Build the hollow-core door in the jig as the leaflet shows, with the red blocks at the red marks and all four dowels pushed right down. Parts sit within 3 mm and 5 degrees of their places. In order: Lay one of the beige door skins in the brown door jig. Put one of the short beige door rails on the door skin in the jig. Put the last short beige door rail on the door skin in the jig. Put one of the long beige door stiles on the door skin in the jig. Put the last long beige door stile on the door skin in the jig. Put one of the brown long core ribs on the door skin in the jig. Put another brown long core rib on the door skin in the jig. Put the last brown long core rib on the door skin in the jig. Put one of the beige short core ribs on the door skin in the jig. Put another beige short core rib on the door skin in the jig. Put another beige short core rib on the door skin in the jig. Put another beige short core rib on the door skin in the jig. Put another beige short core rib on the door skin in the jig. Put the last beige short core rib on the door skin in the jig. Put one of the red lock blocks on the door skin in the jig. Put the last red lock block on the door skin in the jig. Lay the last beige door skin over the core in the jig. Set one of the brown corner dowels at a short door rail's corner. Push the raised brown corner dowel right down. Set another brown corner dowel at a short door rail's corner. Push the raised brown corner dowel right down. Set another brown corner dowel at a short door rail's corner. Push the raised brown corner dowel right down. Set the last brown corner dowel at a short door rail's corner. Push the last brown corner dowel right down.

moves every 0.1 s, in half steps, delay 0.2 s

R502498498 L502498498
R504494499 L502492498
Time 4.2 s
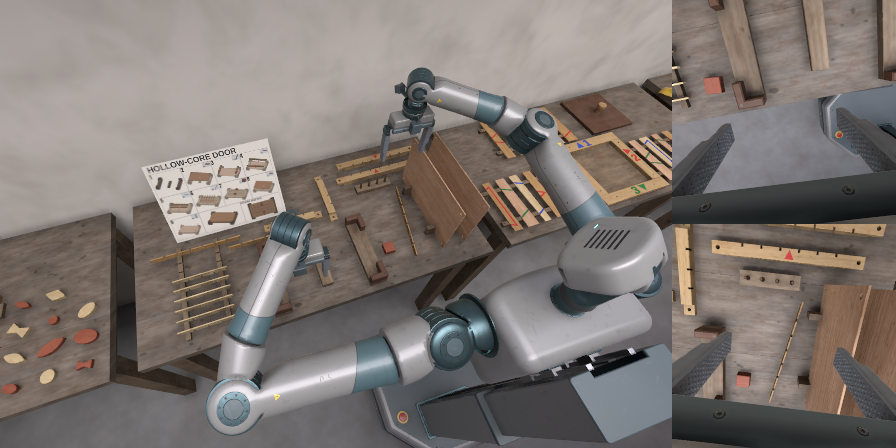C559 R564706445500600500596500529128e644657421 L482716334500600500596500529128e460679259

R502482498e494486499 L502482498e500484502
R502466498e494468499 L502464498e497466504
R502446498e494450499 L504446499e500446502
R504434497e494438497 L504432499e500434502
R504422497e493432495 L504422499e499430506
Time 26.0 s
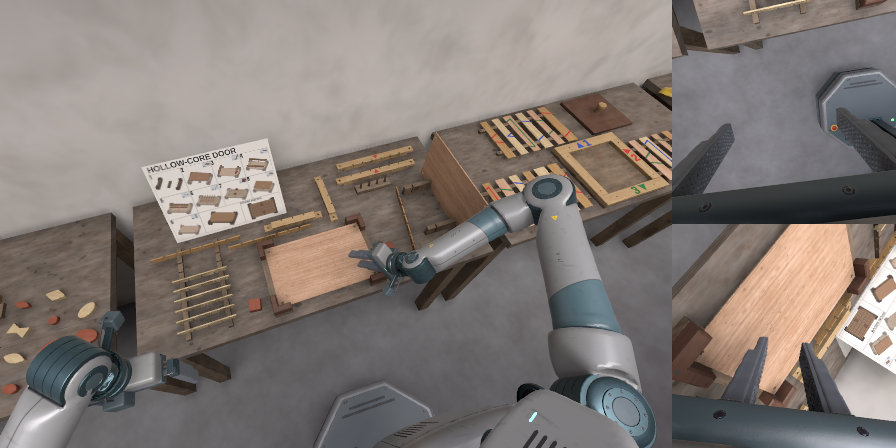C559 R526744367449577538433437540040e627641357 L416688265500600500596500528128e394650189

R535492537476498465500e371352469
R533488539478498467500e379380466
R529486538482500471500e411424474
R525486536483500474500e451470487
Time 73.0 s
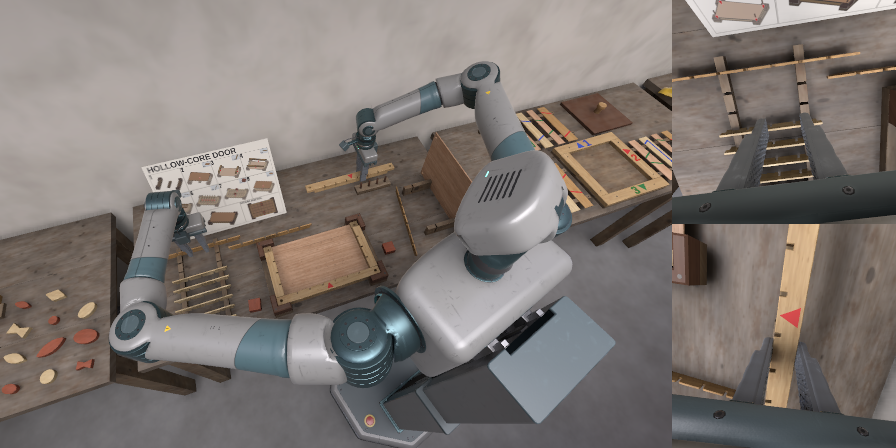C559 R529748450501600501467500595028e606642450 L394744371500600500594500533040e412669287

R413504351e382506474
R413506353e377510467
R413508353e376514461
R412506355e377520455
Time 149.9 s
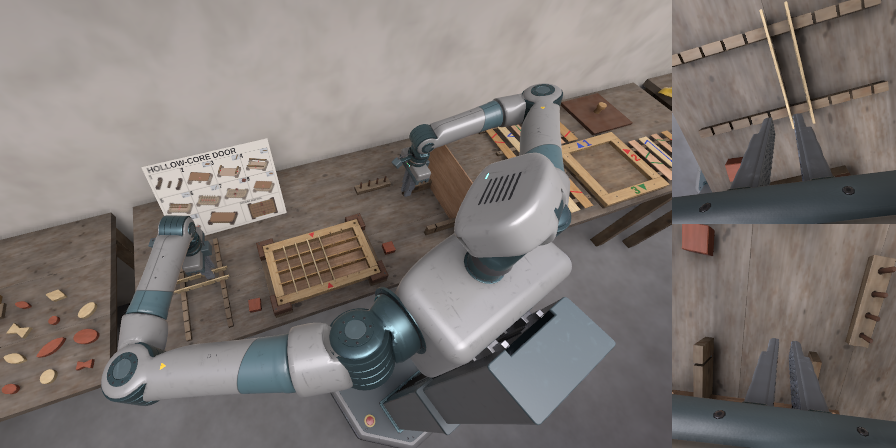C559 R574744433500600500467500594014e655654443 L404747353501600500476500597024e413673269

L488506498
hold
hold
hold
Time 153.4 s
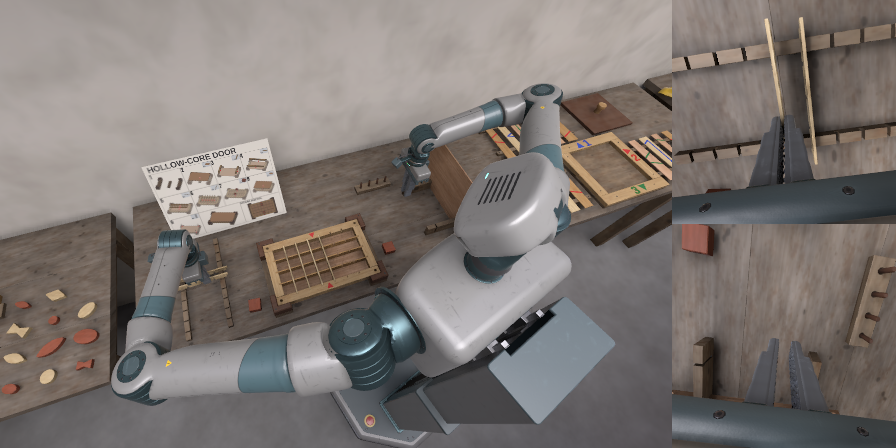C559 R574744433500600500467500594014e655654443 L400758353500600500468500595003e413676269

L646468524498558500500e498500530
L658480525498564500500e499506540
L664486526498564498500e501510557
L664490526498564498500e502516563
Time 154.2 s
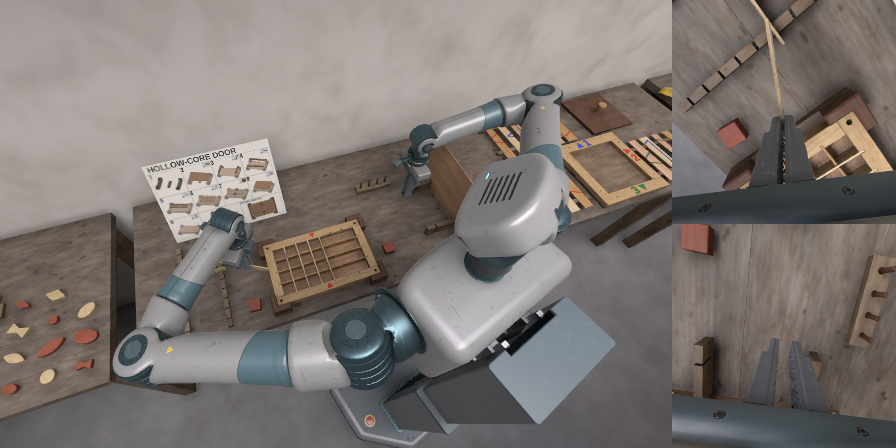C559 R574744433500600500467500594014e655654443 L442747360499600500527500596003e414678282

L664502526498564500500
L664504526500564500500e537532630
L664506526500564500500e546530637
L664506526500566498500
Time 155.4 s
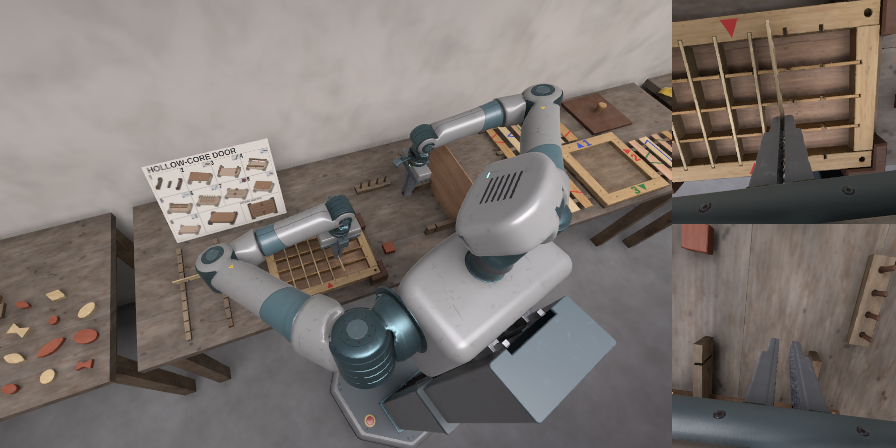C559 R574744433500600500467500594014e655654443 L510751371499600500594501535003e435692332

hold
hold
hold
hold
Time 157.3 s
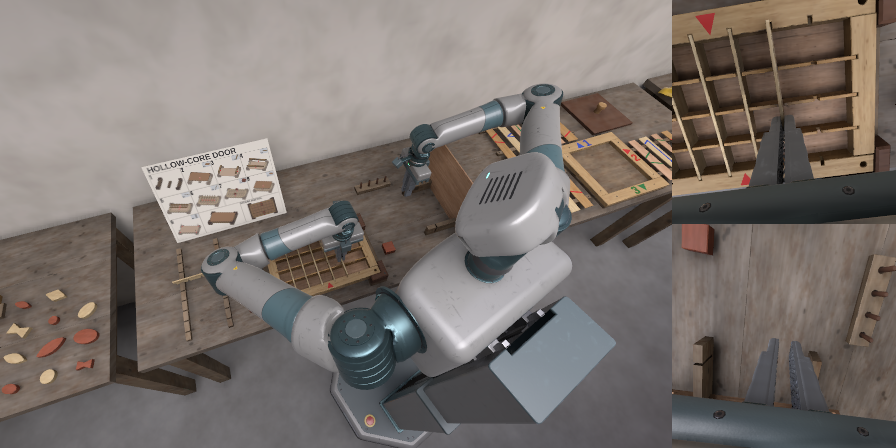C559 R574744433500600500467500594014e655654443 L512758371500600500595500532003e437696331

L498526498
L501522496
hold
L499508496498500500500
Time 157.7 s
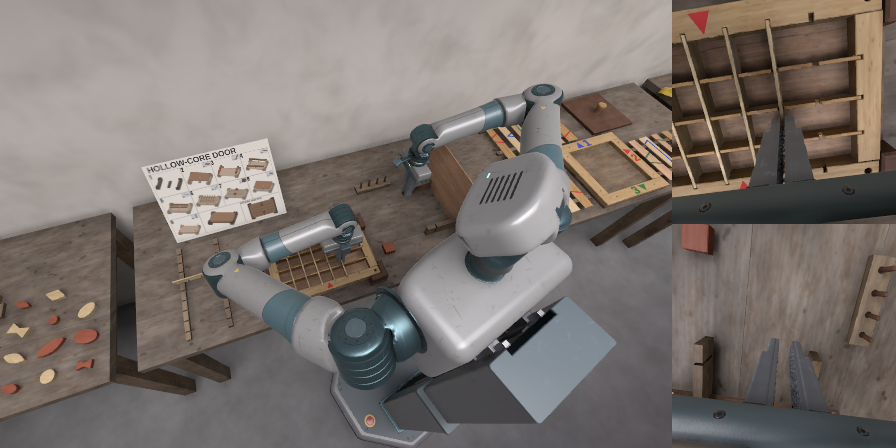C559 R574744433500600500467500594014e655654443 L512761371500600501595500532003e437698330

hold
hold
L499504496498500500511
hold
L499502496498500500500
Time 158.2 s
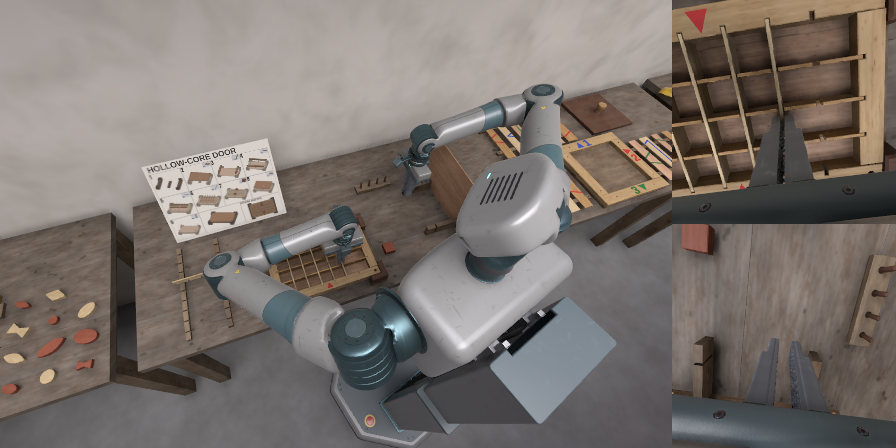C559 R574744433500600500467500594014e655654443 L512762371500600501595500532014e437698330

hold
L500480498
L500448498e492466517
L480424497500492500510
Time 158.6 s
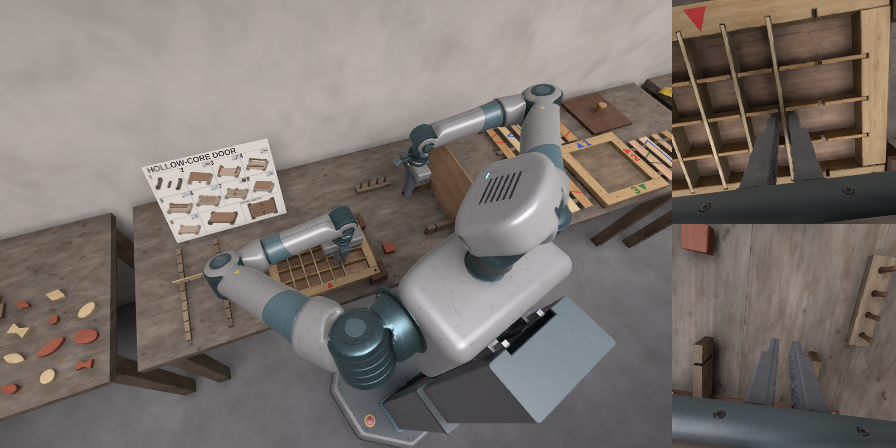C559 R574744433500600500467500594014e655654443 L512762371500600500595500532014e437698330

L444418493500478500500
L405432487500462500500
L369452482500450500500
L349470482500442500500
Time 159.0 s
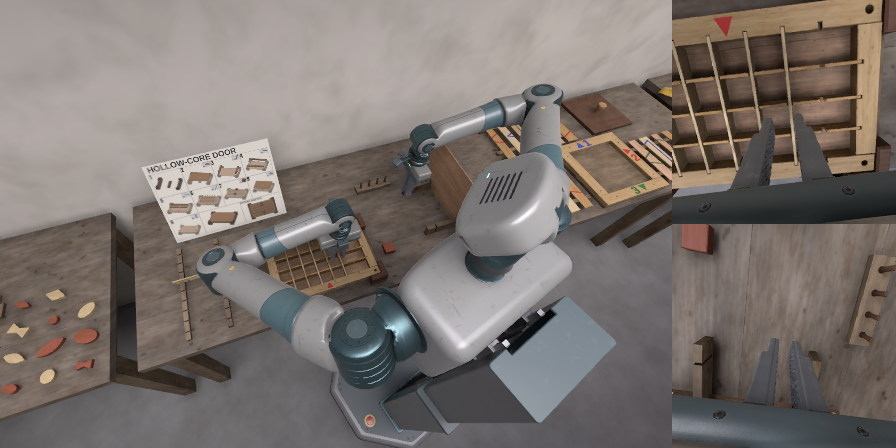C559 R574744433500600500467500594014e655654443 L508752371500600501592500538024e435692331

L339480480500438500500
L337484480500436500500
L335486482500436500500
L335488482500436500500e461462386
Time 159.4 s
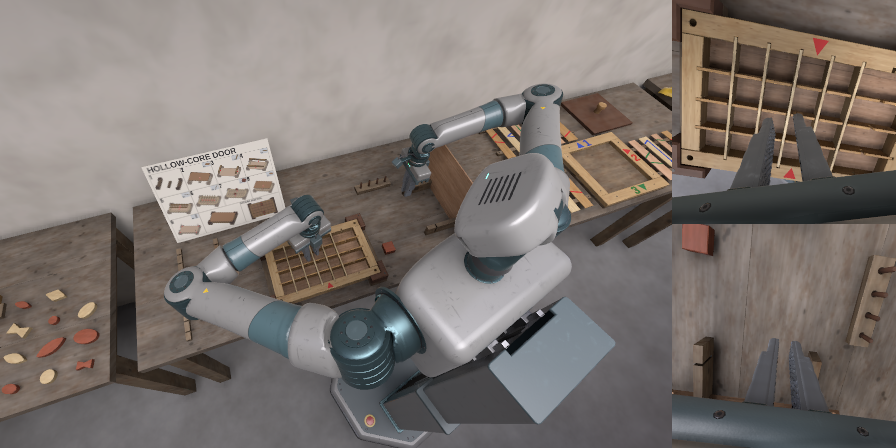C559 R574744433500600500467500594014e655654443 L484747368500600500576500565024e423686314

L335492482500436500500e469462397
L335494482500436502500
L335496482500436502500
L335496482500436502500
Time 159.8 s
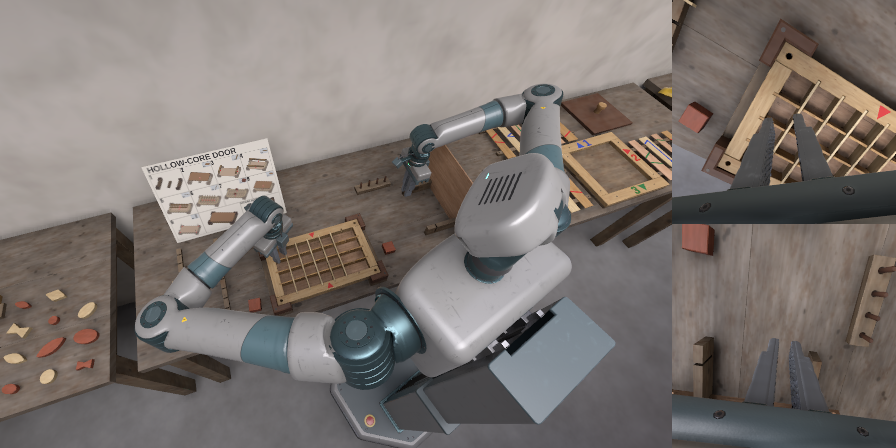C559 R574744433500600500467500594014e655654443 L455746366501600500545500589024e415679291

L335500480500436502500
L337502480500436502500
L337504480500436502500
L337504482502436502500e497486477
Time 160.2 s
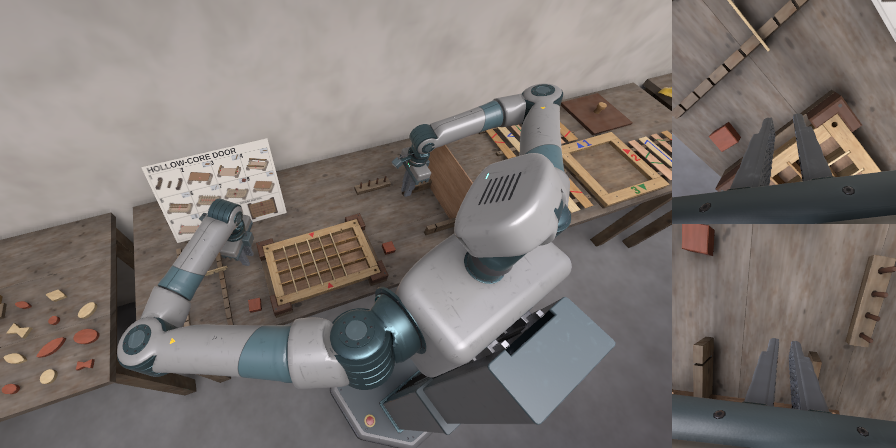C559 R574744433500600500467500594014e655654443 L429746363501600499512501599024e413676280

L341504483502438502500
L363508486502446502500
L399518488502460502500
L438522494500476502500
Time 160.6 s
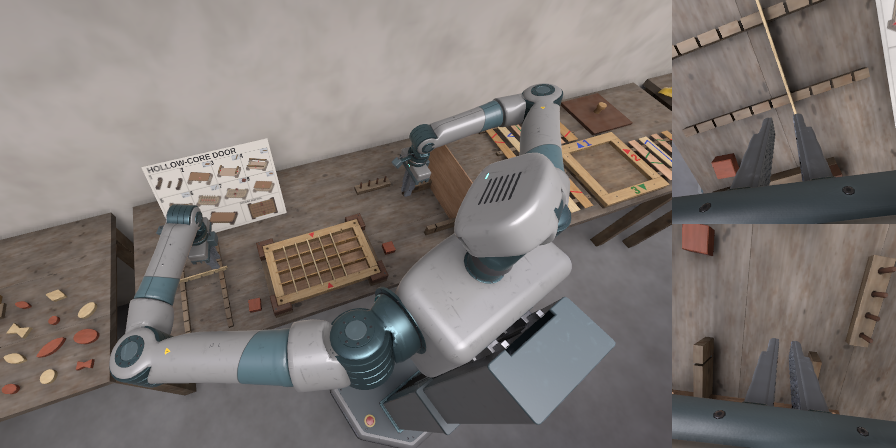C559 R574744433500600500467500594014e655654443 L406747361501600500481500598024e413674277

L470518496500488502500
hold
hold
hold
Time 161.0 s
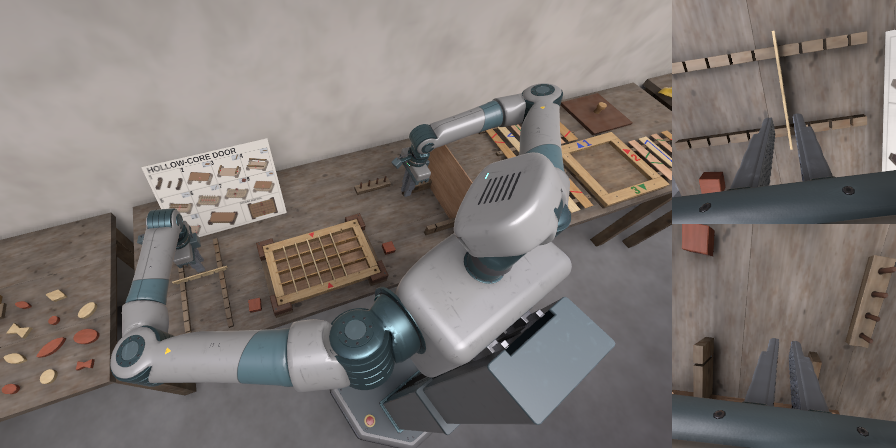C559 R574744433500600500467500594014e655654443 L396750360501600500467500595024e413675277

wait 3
L506496501
hold
hold
L502498500
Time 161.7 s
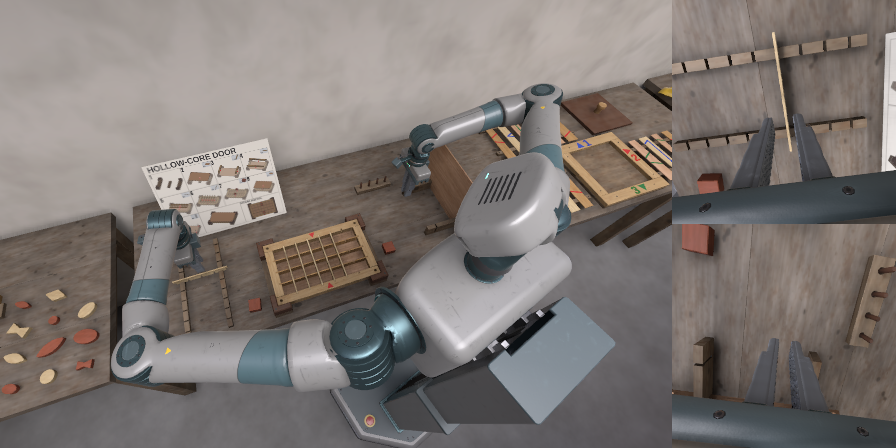C559 R574744433500600500467500594014e655654443 L395750360500600500467500594024e413675277

hold
hold
L502530500
L502562500
L502588500
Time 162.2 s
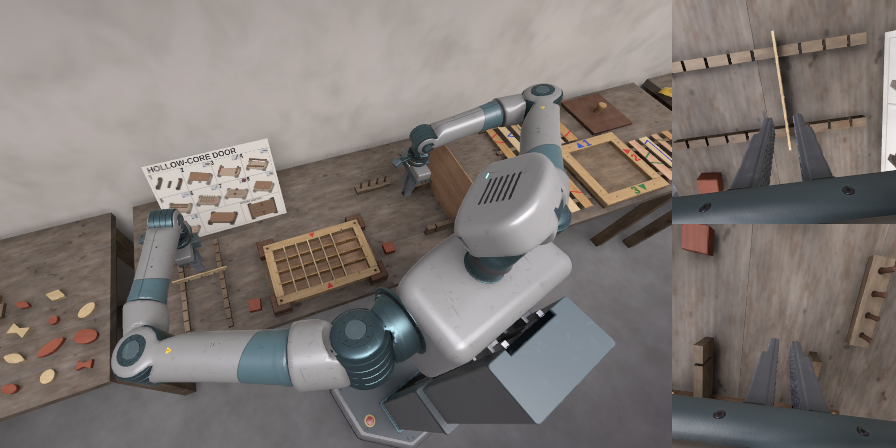C559 R574744433500600500467500594014e655654443 L396750361500600500467500594024e413675277

L500590498
L500572500
L500550498
L500526498
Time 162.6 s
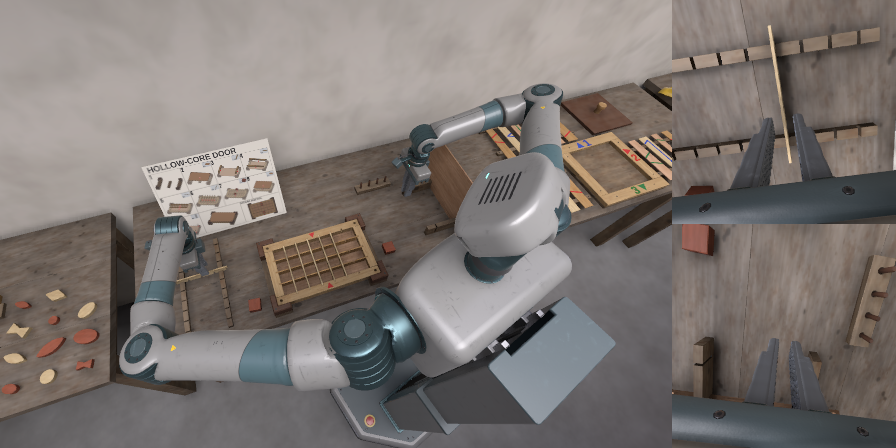C559 R574744433500600500467500594014e655654443 L396763361500600500467500594024e415681279

hold
hold
L502498498500500500476
L502498498
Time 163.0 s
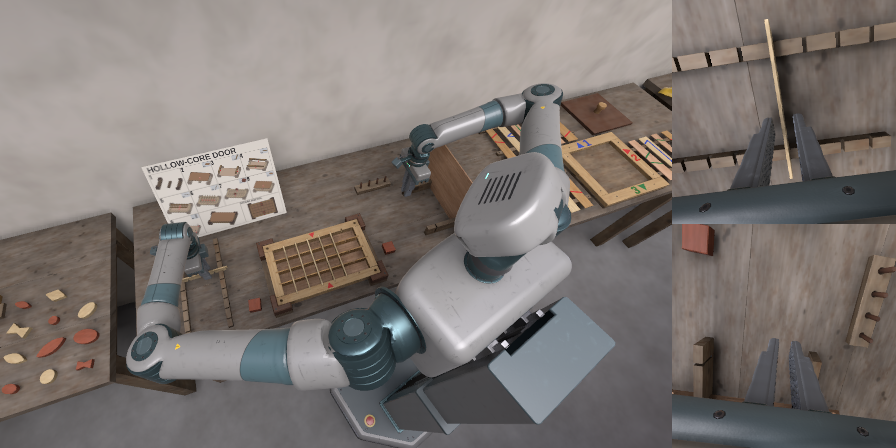C559 R574744433500600500467500594014e655654443 L396768361500600500467500594024e415683280

hold
hold
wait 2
L502462498e494480501
L504426499500502500500e488462496
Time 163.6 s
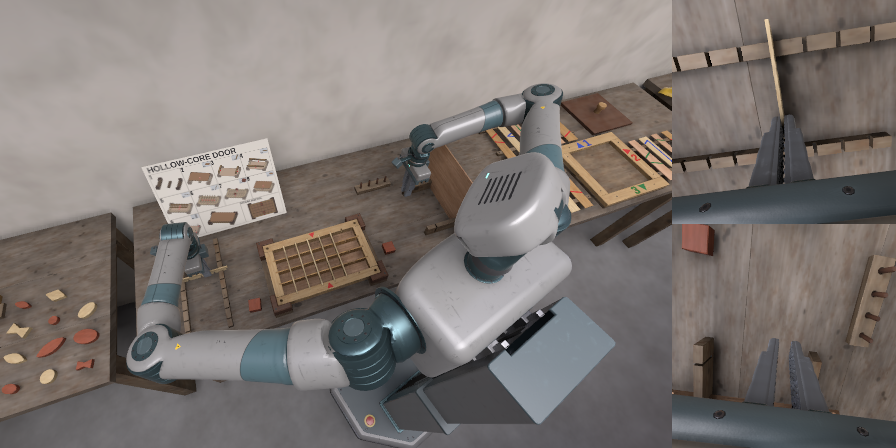C559 R574744433500600500467500594014e655654443 L396768361500600500467500594003e415683280

L522396503500508500500e487454492
L550392505500516500500
L595416511500532500500
L633446514500546500500
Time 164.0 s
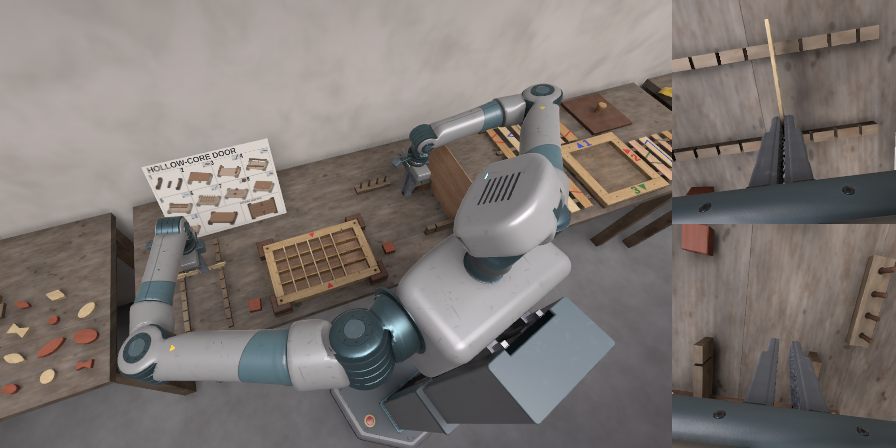C559 R574744433500600500467500594014e655654443 L398755361500600500470500596003e413677278

L661472516498558500500
L673484519498562498500
L679488518498564498500e506514549
L681492518500564498500e508514562
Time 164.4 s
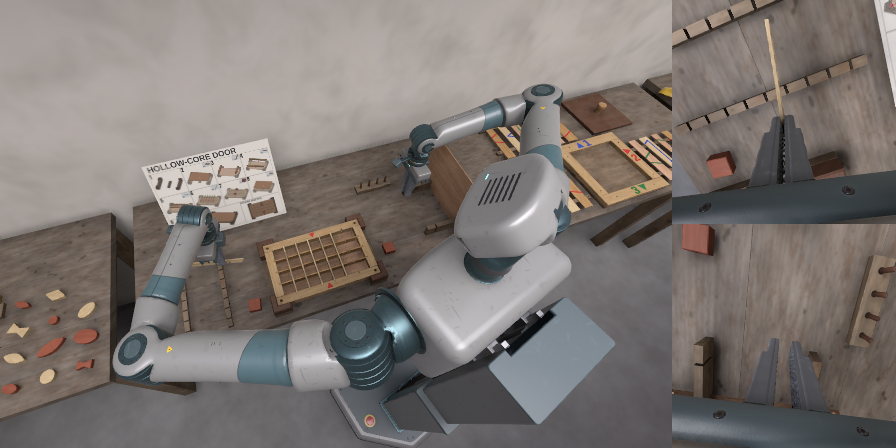C559 R574744433500600500467500594014e655654443 L420748364499600500497500600003e413676279

L681492518500564498500
L681494520500562498500
L679496520500562498500
L679498518500564498500
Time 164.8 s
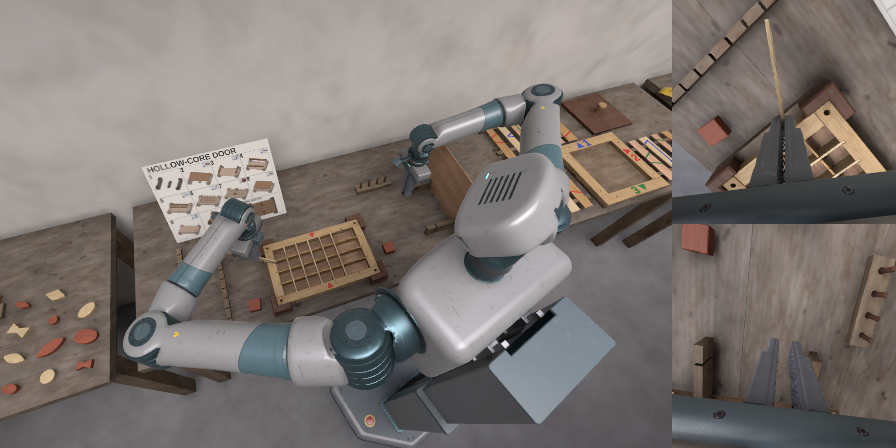C559 R574744433500600500467500594014e655654443 L445747366499600500528500596003e414678286

L679502518500564498500
L679504518500564500500e549534632
L679506518498562500500e560532641
L677506518500562500500e571528645
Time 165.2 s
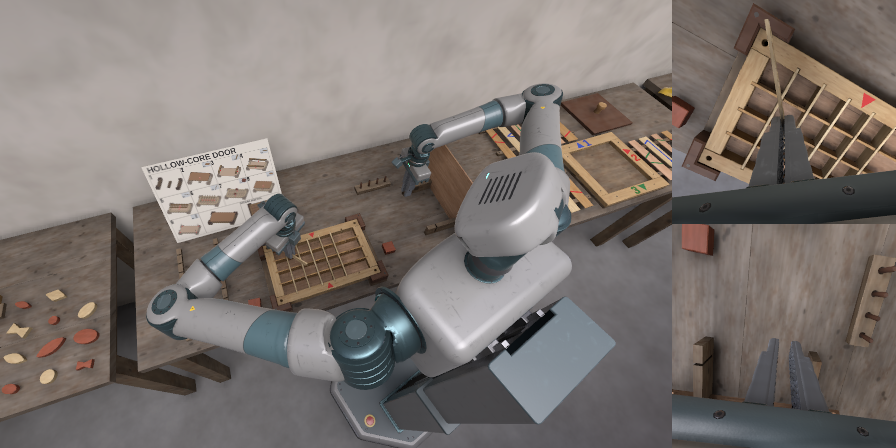C559 R574744433500600500467500594014e655654443 L477747370500600500562500578003e420685307

L677508518500562498500
L673508517500562498500
L655512515500556498500
L630516511500548500500
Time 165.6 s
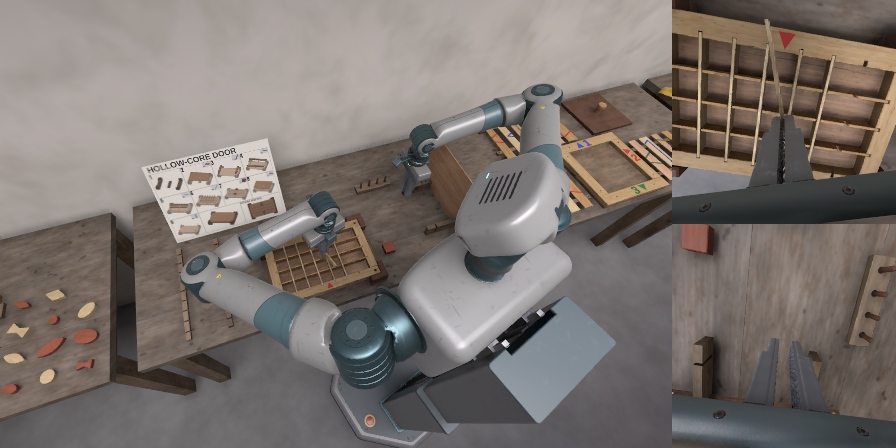C559 R574744433500600500467500594014e655654443 L501749373499600500583500556003e429688324

L586526505500532500500
L548532502
L520528499
hold
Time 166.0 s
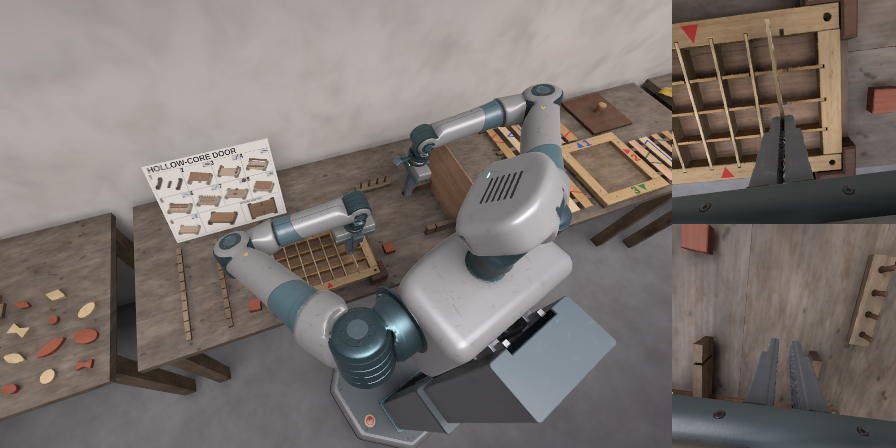C559 R574744433500600500467500594014e655654444 L522753375499600500594501534003e444693342

hold
hold
hold
hold
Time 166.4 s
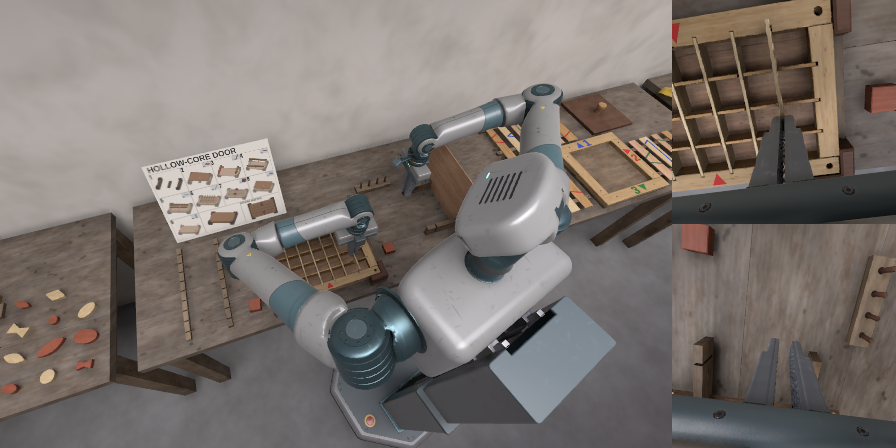C559 R574744433500600500467500594014e655654444 L522755375500600500594500533003e445695342

hold
L497500496
hold
L497500496
hold
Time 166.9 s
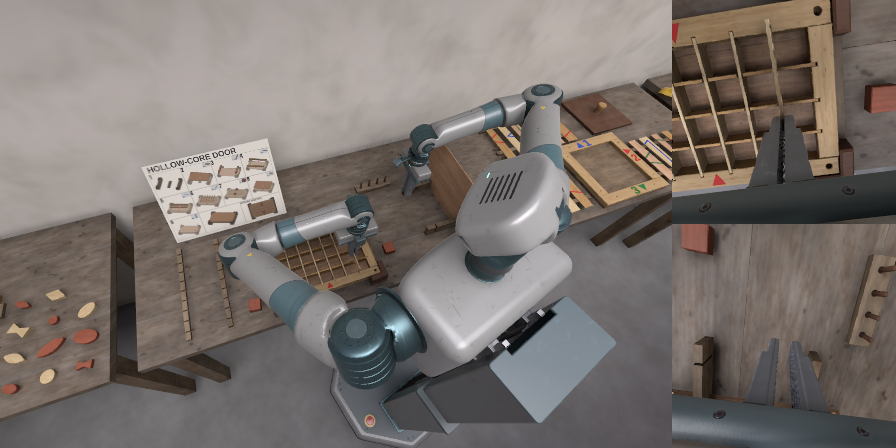C559 R574744433500600500467500594014e655654443 L522755375500600500594500533003e445695342

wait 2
L501502496
L501506496
L501512496
L501518496502502498500
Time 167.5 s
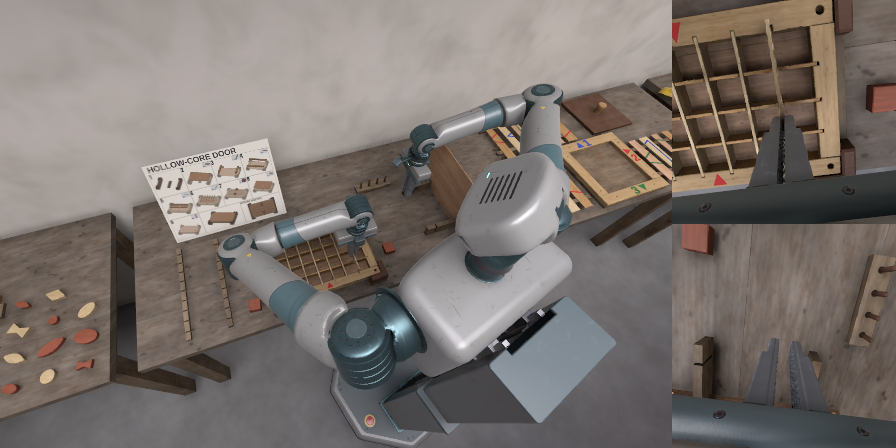C559 R574744433500600500467500594014e655654443 L522755375500600500594500533003e445695342

L500522498
L498524498
L498526498500500500500
L498526498
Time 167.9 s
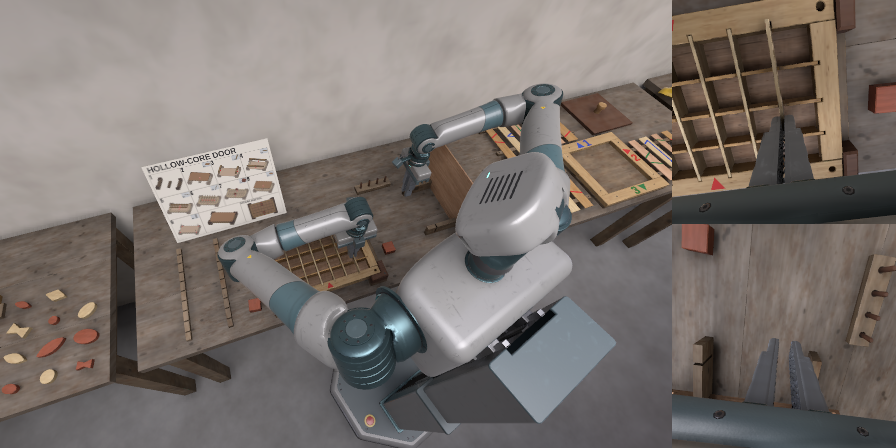C559 R574744433500600500467500594014e655654443 L522758374500600500595500532003e445697340

L499520496
L499514496
hold
hold
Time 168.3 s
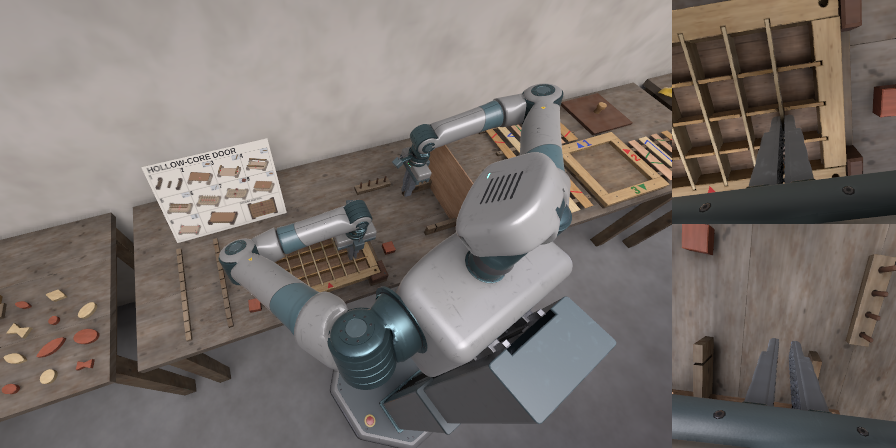C559 R574744433500600500467500594014e655654443 L522762375500600501595500532003e445699339

L499502496498500500511
hold
hold
L500498498
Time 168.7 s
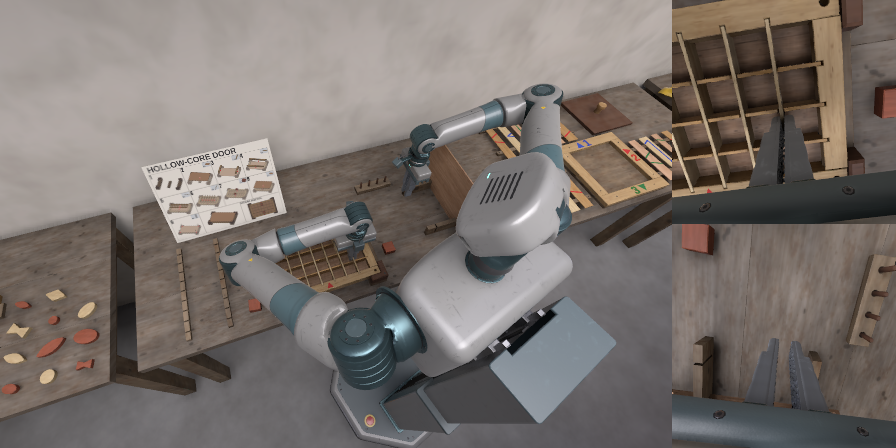C559 R574744433500600500467500594014e655654444 L522762374500600501595500532014e445699339

L500492498
L502464498
L506434501500500500540
L533416510500502500540e519456551
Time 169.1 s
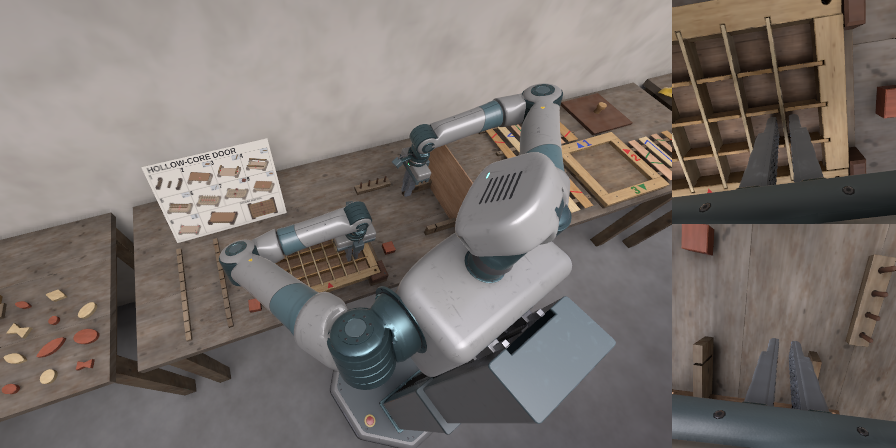C559 R574744433500600500467500594014e655654443 L522762374500600500595500533014e445699340

L566416523500502500536e541438582
L604434534500504500500e576434609
L629456544500504500500e606448615
L643476547500506500500e625474606
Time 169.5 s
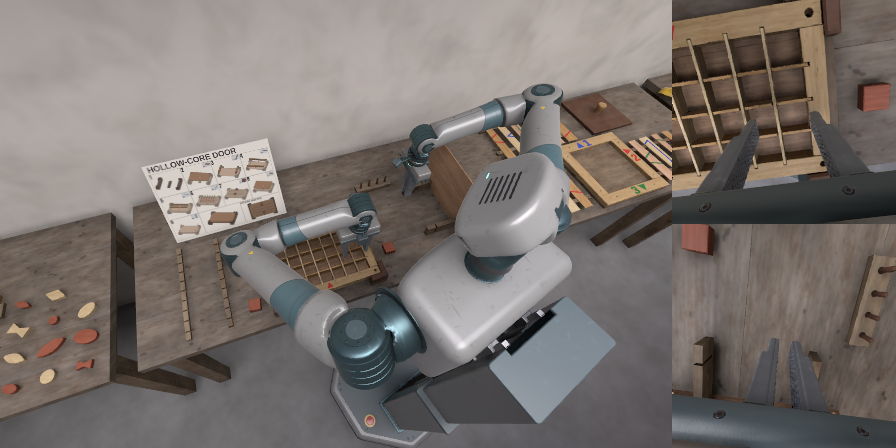C559 R574744433500600500467500594014e655654443 L528750377500600500595500532064e451690350

L641490547500506500500
L612506537
L577518524
L541520512
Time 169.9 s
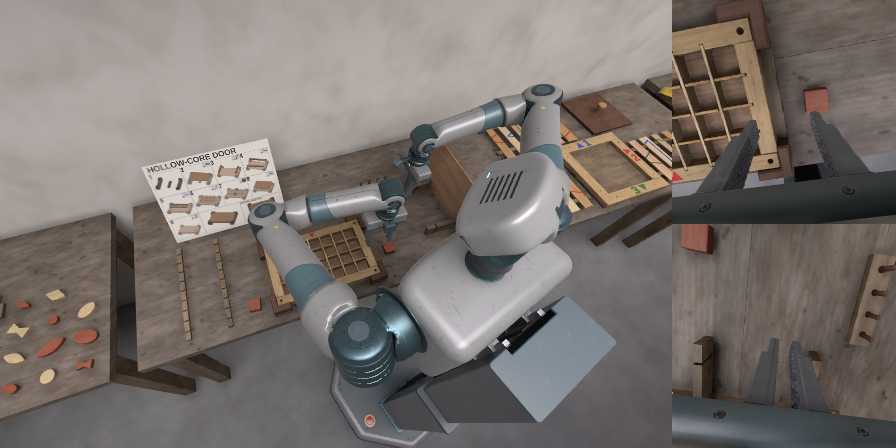C559 R574744433500600500467500594014e655654444 L550746384500600500596501529064e470687366

hold
hold
hold
hold
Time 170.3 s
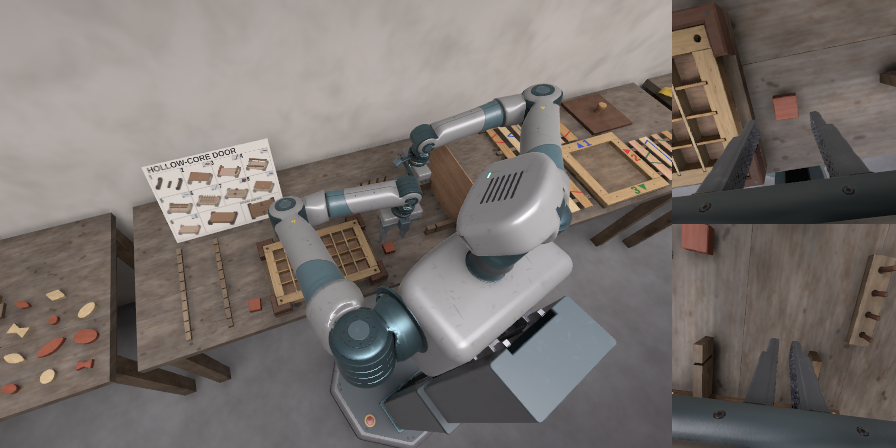C559 R574744433500600500467500594014e655654444 L557749387500600500596500528064e475689367

L500530498
L502564498
L500588498
L500590498
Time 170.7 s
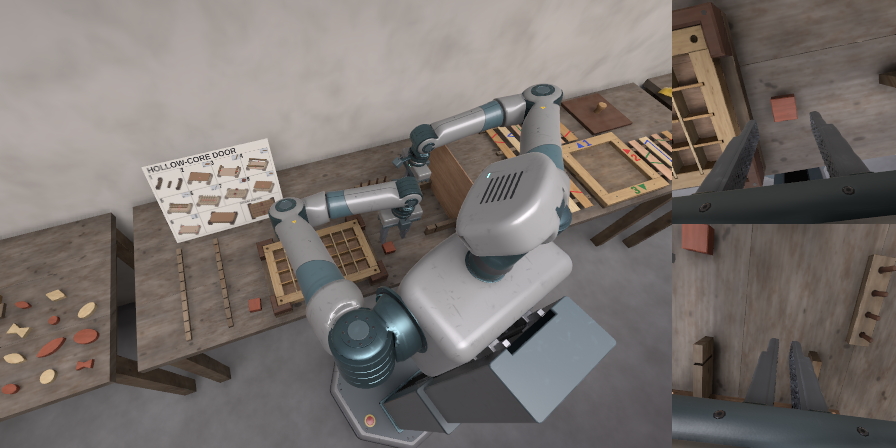C559 R574744433500600500467500594014e655654444 L557751387500600500596500528064e475689367

L500572498
L500550498
L501528496
hold
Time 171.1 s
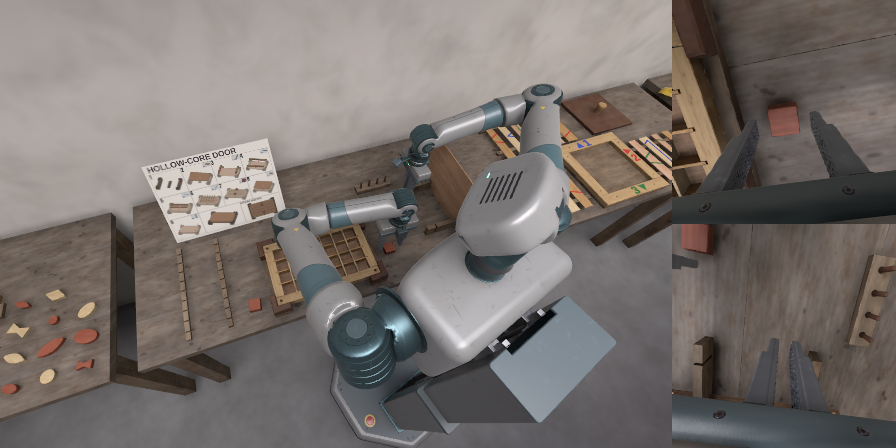C559 R574744433500600500467500594014e655654444 L558765387500600500596500528064e476697364

hold
L500498498500500500460
L500498498500500500460
L500498498500500500460
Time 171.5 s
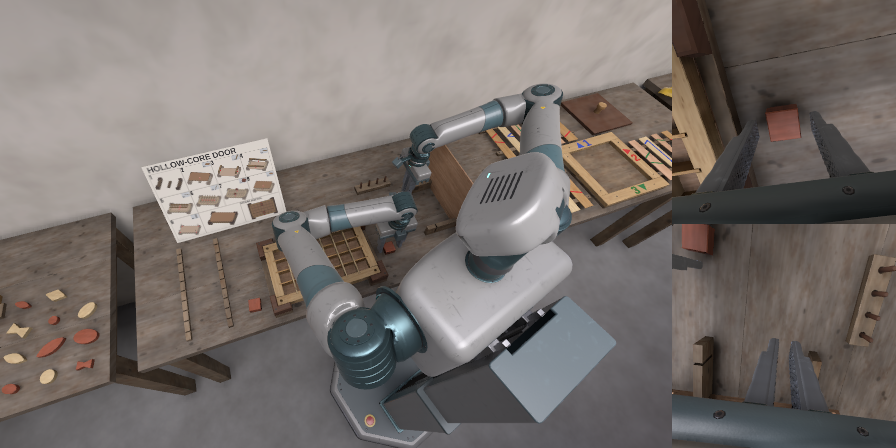C559 R574744433500600500467500594014e655654444 L557767387500600500596500528063e476699363

L500498498500500500462
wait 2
L498462498
L496426497e492458517
L486392498e481438522
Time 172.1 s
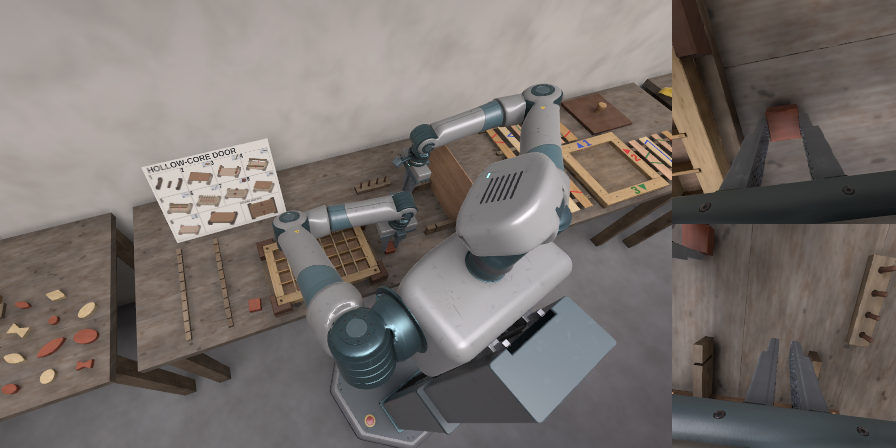C559 R574744433500600500467500594014e655654444 L558767387500600500596500528037e476699363

L466384495500498500500
L422406496
L378434494
L341462495500498500500
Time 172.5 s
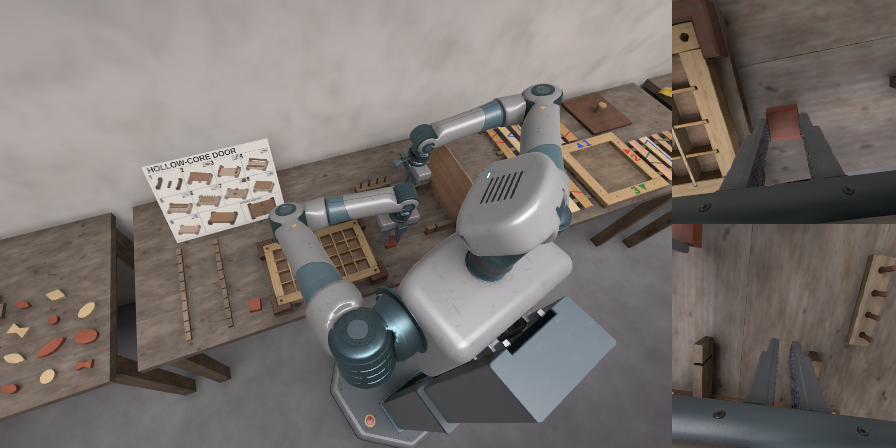C559 R574744433500600500467500594014e655654444 L556754387500600500596500529037e474692366

L325478493500496500500
L321490494
L321498494500496502500
L323504494e386470388
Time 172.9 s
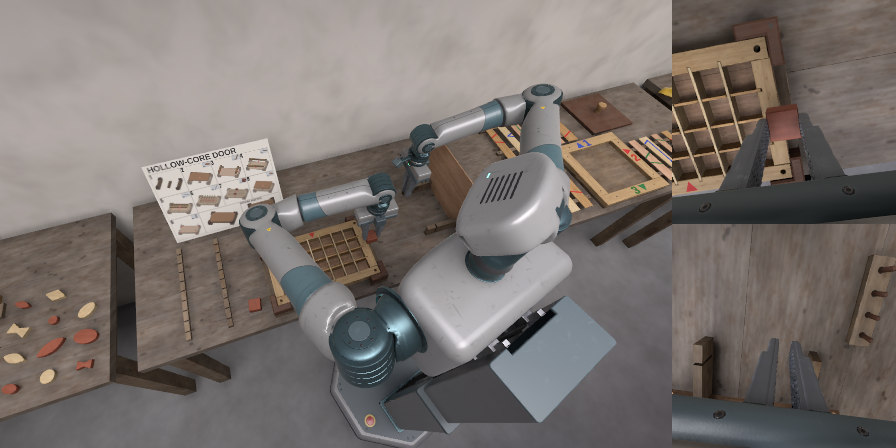C559 R574744433500600500467500594014e655654444 L531746387501600500595499530037e450684353

L327510493
L344516493500498502500
L370522493
L412530494500498500500
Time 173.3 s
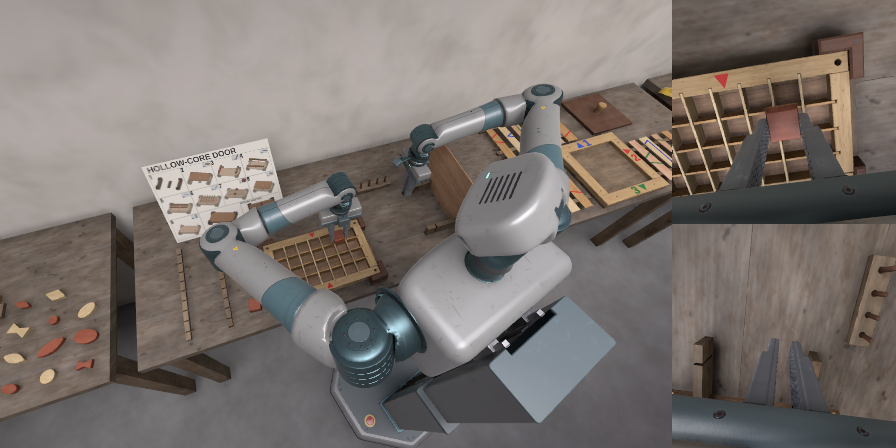C559 R574744433500600500467500594014e655654443 L503746387500600500595500531037e433680335

L452536496
L478528497
L494516499
hold
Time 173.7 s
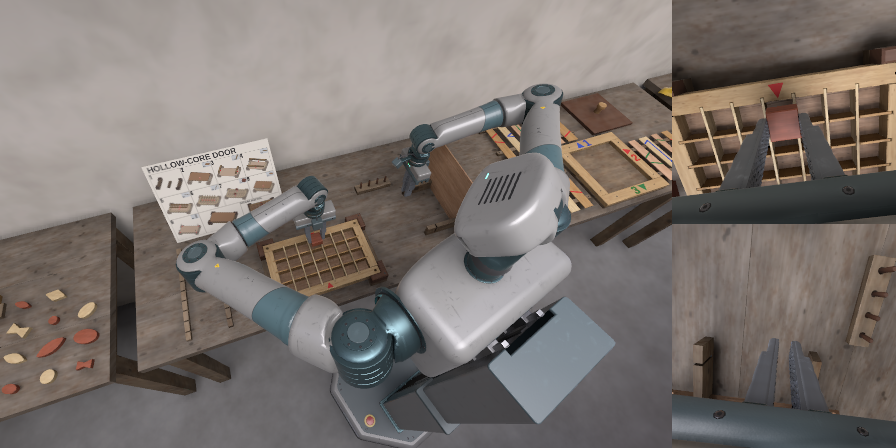C559 R574744433500600500467500594014e655654443 L489751386501600500595500532037e428681327

hold
hold
L500502498502500500500
L500506498
L500514498
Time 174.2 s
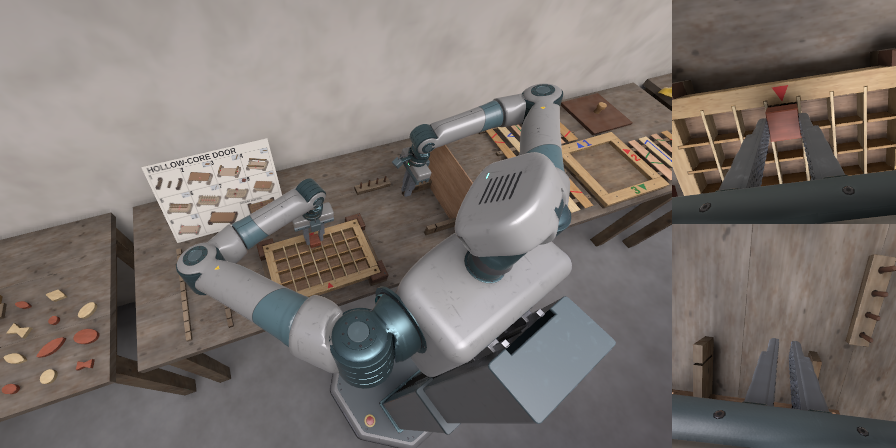C559 R574744433500600500467500594014e655654443 L489753386500600500595500532037e428682327

L500520498
L500524498
L500526498
L500520498
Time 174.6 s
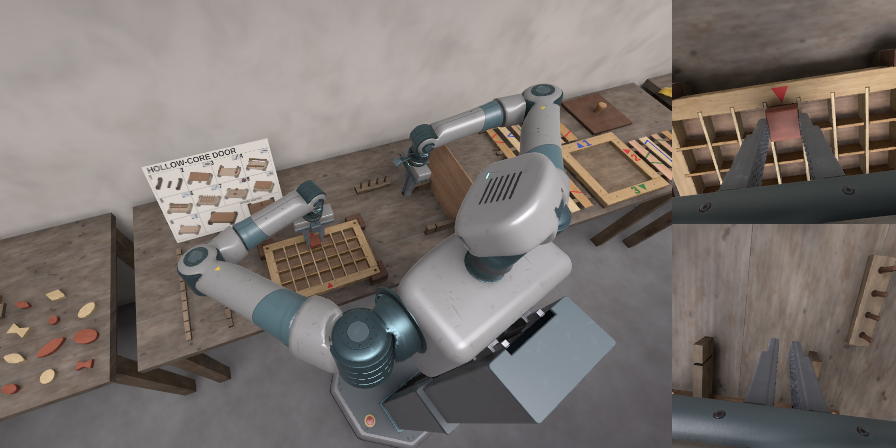C559 R574744433500600500467500594014e655654443 L489755386500600500595500532037e428683327

hold
hold
hold
hold
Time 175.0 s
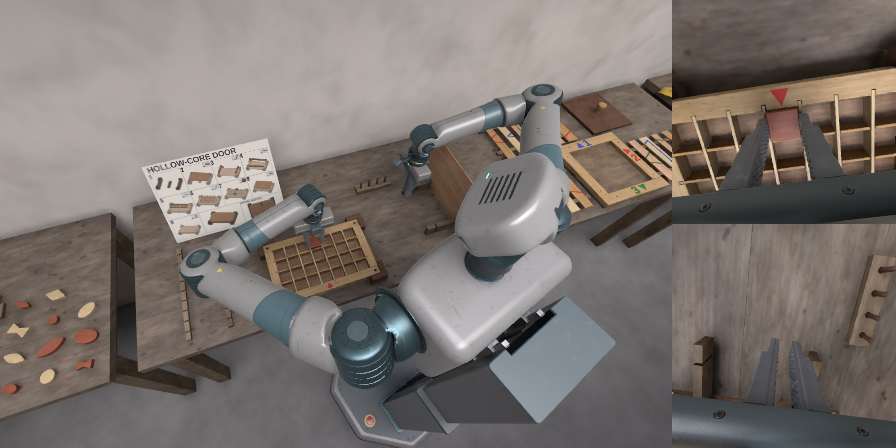C559 R574744433500600500467500594014e655654443 L489758386500600500595500532037e429685326

L500498498500500500512
hold
hold
hold
hold
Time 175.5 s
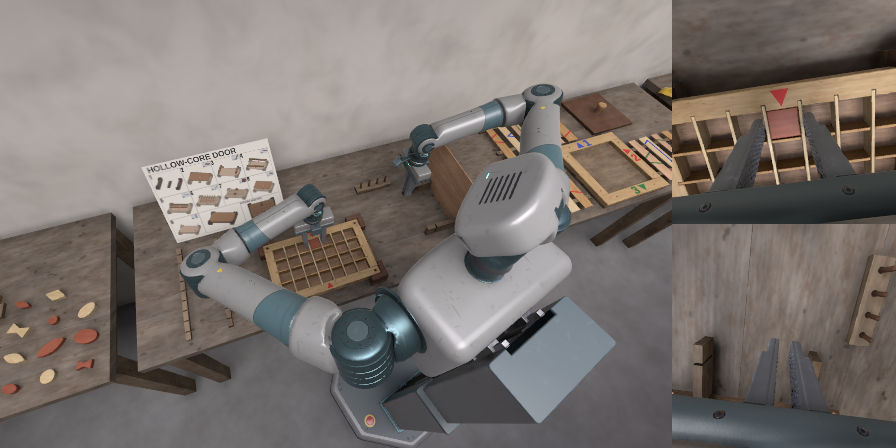C559 R574744433500600500467500594014e655654443 L489758387500600500595500532049e429685327

hold
L493468489500500500515
L483438478
L455428448500502500500e455448446
L427440414500506500500
L402458388500508500500
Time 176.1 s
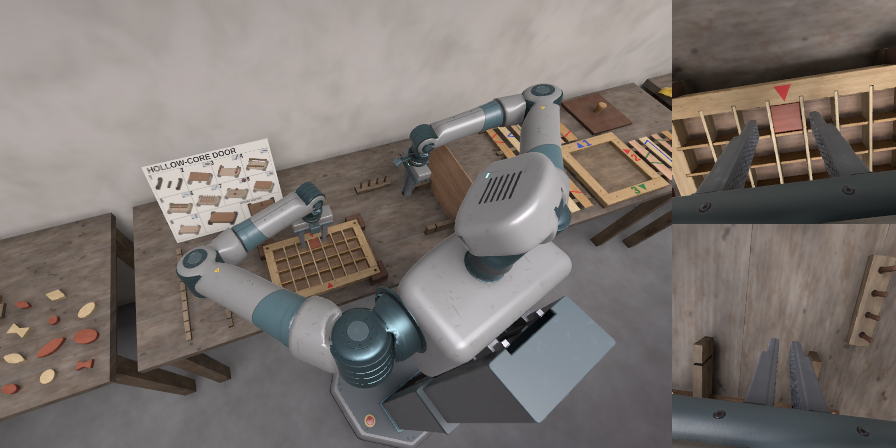C559 R574744433500600500467500594014e655654443 L487752384500600500595500532064e426681324

L392470375500508500500
L388478370500508500500
L389486368498508500500
L388494370498508500500
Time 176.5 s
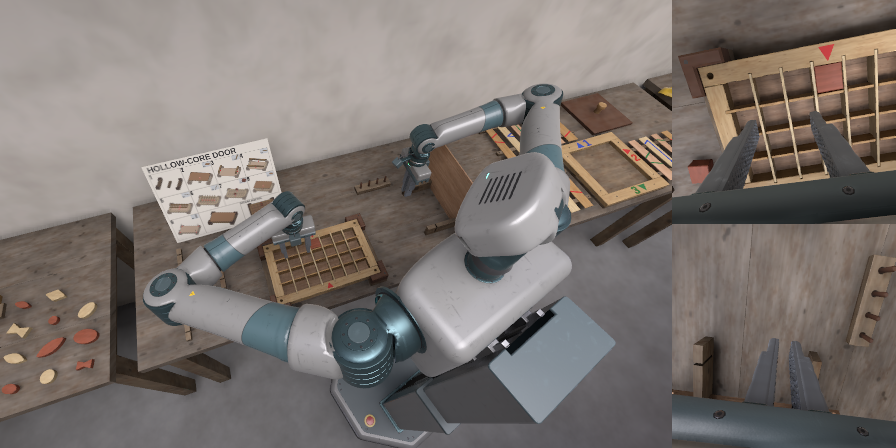C559 R574744433500600500467500594014e655654443 L473746369500600501596500529064e418676308

L388498370498508500500e484460320
L388502370498508502500e495458324
L393506377500508502500e508460336
L416516402
